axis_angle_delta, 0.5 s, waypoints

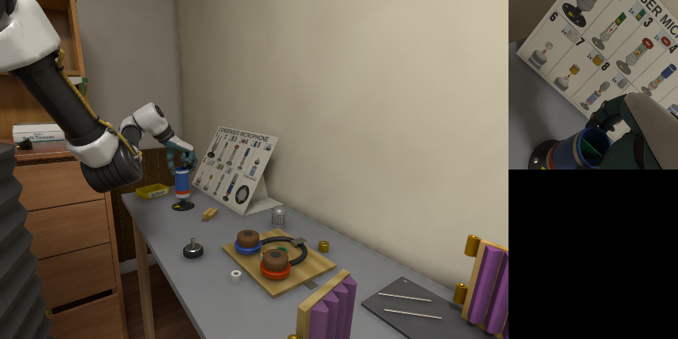R 493 -460 137, -1 0 -100, 43 -90 0, 40, tips 15 20 124, 24 75 125, 6 75 125, -10 42 57, -22 41 51. Base. Camera -488 -397 402, 91 -32 -26, -32 -95 2

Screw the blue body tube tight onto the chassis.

position: 0.1 -0.1 -0.1; rotation: -0.01 -0.01 -1.00 17.0; gripper: 2.4; thumb: 0.4 4.4 -1.8; index: -0.3 -2.4 -0.7; middle: 0.0 -2.3 -0.8; ring: -0.1 0.1 -0.1; little: 0.1 -0.1 0.0
base: 0.0 0.0 0.0
